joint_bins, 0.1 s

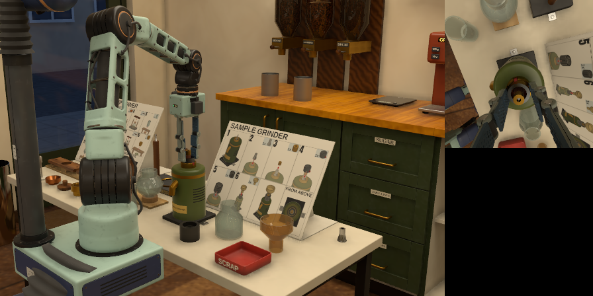R joints -53 25 -35 93 15 68 105, 473 220 212, 0 0 -100, 100 0 0, 39. Torso joints 246. Base. Camera -605 -959 656, 70 67 -26, 69 -72 0

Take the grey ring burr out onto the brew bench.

128 128 128 128 128 128 128 51 128 128 128 128
